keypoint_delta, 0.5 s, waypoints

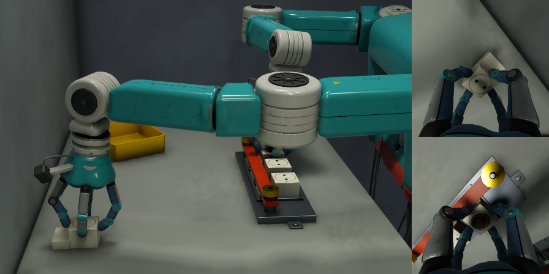R 138 457 1194, -13 99 0, 99 13 8, 41, tips 0 -27 123, 26 0 123, 0 27 123, -27 0 123. L -197 472 897, -13 99 -1, -99 -13 -8, 41, tips 0 27 123, 27 0 123, 0 -27 123, -27 0 123. Base. Camera 508, 0 34 94, 100 0 0

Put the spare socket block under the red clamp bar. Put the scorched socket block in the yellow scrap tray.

R486494500537507501509495499t500515494i480500491m500479490r521500490 L500499500515503501486499499t500485494i479500491m500523491r523500490 B500500500
